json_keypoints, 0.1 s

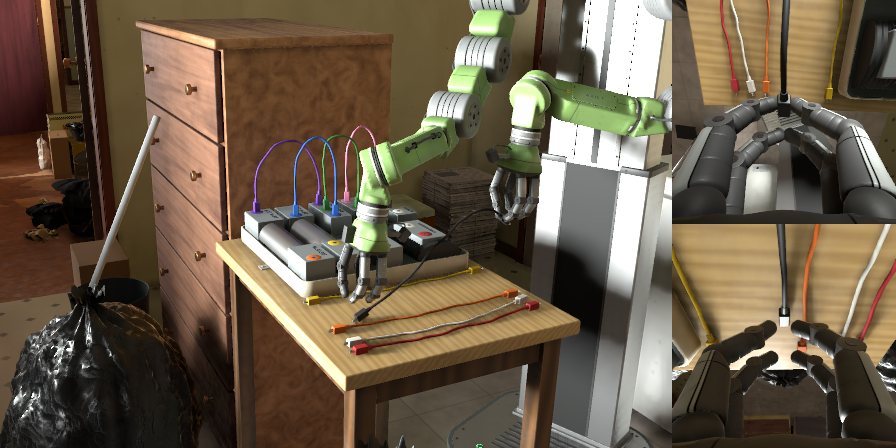R 629 -132 59, 17 -6 -98, 34 94 0, 13, tips 19 -14 147, 18 15 146, -18 15 147, -18 -15 147. L 287 -11 170, 13 -5 -99, -34 -94 0, 9, tips 18 12 146, 18 -13 146, -18 -6 144, -18 7 144. Base. Camera 1618 747 636, -69 -65 -31, -69 72 0
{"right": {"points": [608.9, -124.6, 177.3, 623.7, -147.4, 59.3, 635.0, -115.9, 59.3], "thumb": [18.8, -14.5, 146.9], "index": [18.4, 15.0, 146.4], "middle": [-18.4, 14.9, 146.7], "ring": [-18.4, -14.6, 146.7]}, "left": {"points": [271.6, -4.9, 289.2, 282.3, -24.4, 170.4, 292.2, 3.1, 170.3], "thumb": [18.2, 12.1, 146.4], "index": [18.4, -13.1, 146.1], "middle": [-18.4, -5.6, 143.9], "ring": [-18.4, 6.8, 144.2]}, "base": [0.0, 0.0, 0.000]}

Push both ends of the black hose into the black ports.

{"right": {"points": [608.8, -124.5, 177.0, 623.6, -147.4, 58.9, 634.9, -115.8, 59.0], "index": [18.4, 15.5, 146.8], "middle": [-18.4, 14.4, 147.1], "ring": [-18.4, -14.4, 146.7]}, "left": {"points": [270.7, -4.4, 288.7, 283.0, -19.6, 169.9, 289.8, -0.8, 169.9], "thumb": [18.2, 4.4, 143.1], "index": [18.4, -1.7, 141.8], "middle": [-18.4, -1.6, 142.4], "ring": [-18.4, 2.0, 142.3]}, "base": [0.0, 0.1, 0.000]}
